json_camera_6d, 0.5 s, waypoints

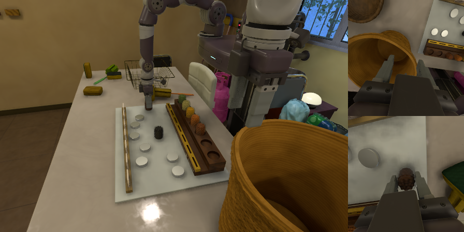R -145 -70 1086, -3 84 54, -24 -53 81, 45. L 138 -10 377, -3 84 54, -24 -53 81, 59. Base. Camera 582, 3 -84 -54
{"right": {"position": [-0.145, -0.070, 1.086], "rotation": [-0.969, 0.106, -0.223, -0.245, -0.529, 0.813], "gripper": 0.045}, "left": {"position": [0.138, -0.010, 0.377], "rotation": [-0.969, 0.103, -0.223, -0.243, -0.529, 0.813], "gripper": 0.059}, "base": [0.000, 0.000, 0.000]}

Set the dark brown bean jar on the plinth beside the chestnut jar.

{"right": {"position": [-0.099, -0.106, 1.001], "rotation": [-0.969, 0.103, -0.224, -0.244, -0.530, 0.812], "gripper": 0.035}, "left": {"position": [0.138, -0.010, 0.377], "rotation": [-0.969, 0.102, -0.223, -0.243, -0.529, 0.813], "gripper": 0.059}, "base": [0.000, 0.000, 0.000]}
